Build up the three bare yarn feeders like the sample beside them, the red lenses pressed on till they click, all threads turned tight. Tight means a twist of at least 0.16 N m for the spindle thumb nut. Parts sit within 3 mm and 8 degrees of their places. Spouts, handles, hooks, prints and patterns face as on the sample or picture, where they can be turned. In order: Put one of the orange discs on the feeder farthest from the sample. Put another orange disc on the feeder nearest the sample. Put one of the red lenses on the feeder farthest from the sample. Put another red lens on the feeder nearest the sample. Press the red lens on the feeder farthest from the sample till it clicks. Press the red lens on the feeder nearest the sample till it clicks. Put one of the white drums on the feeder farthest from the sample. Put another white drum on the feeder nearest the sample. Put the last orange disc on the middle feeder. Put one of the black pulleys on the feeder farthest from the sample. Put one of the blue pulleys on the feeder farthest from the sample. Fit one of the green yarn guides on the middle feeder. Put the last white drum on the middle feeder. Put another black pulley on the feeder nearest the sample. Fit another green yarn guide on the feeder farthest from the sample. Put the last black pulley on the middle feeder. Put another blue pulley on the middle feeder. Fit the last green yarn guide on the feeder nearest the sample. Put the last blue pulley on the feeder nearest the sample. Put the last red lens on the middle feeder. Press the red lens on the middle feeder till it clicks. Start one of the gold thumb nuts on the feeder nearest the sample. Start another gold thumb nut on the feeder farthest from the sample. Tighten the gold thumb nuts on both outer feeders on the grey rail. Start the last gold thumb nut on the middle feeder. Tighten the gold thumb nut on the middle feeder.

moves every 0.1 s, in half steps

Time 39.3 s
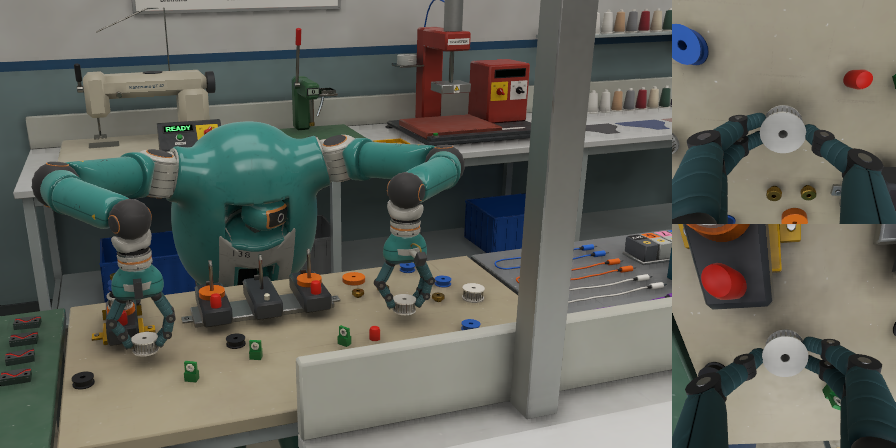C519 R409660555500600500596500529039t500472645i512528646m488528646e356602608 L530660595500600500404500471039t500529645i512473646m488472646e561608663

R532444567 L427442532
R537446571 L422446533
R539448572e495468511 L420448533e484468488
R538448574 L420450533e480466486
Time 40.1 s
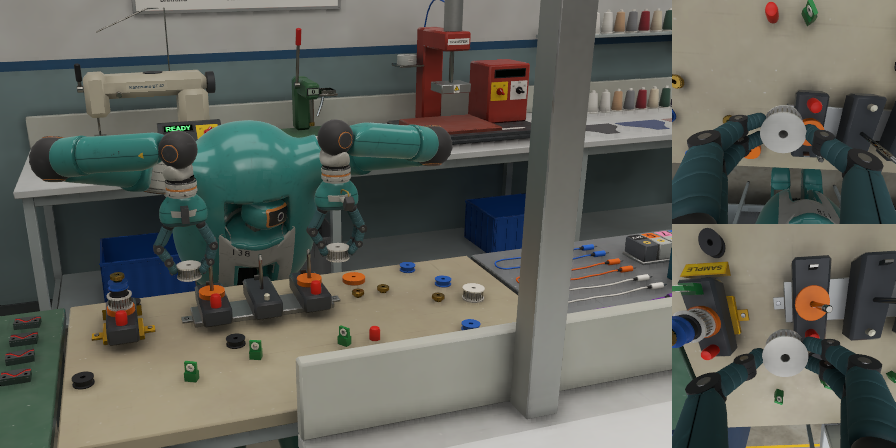C519 R426637587500600499596500528039t500472645i512528646m488528646e355589612 L496637610501600500404500471039t500529645i512473646m488472646e553595657

R536454568 L425454531
R531466559 L433466528
R523486544 L449484522
R515508525 L472506513
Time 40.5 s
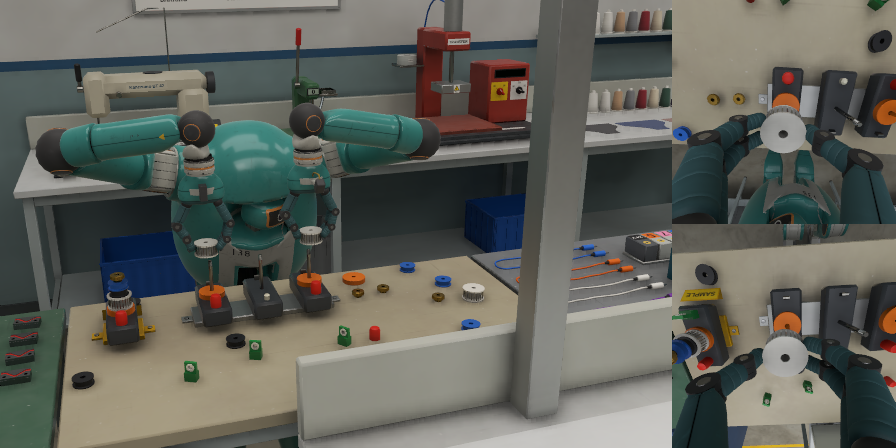C519 R432631599500600499596500528039t500472645i512528646m488528646e359585611 L483631616501600500404501471039t500529645i512473646m488472646e545591653

R507514512 L487516505
hold
R500502500
hold
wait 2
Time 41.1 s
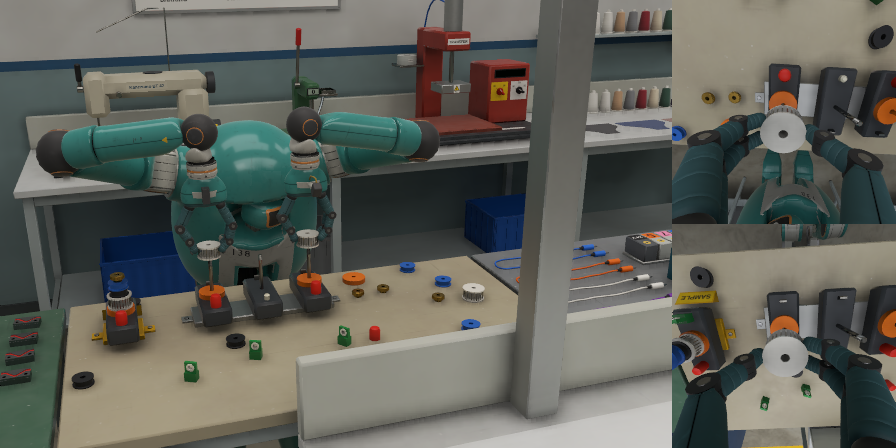C519 R432633600500600499596500528039t500472645i512528646m488528646e359586611 L482633616500600500404500471039t500529645i512473646m488472646e545591652

R500502500 L502504501
R501506498 L502508501
R501508498 L501508498
R500508500 L501508498
